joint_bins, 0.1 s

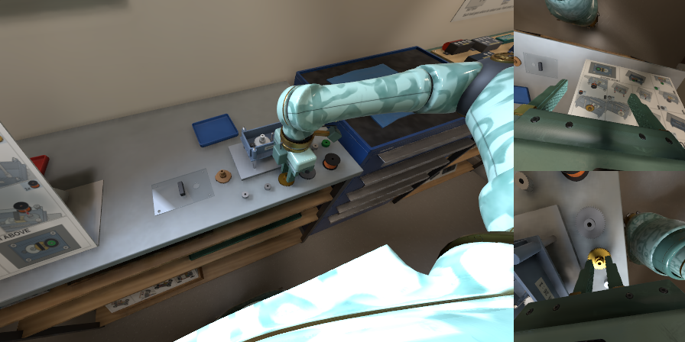R joints 94 53 -97 125 110 -99 13, 409 -207 851, 0 0 -100, -100 -2 0, 22. L joints 147 68 -108 115 164 -132 95, 402 337 1106, 0 -1 -100, 1 100 -1, 110. Torso joints 255. Base. Head -21 55. Camera 168 -26 1278, 53 -20 -82, -36 -93 0

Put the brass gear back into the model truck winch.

128 128 128 128 128 128 128 50 128 128 128 128 128 128 128 255 128 128 128 128 128 128
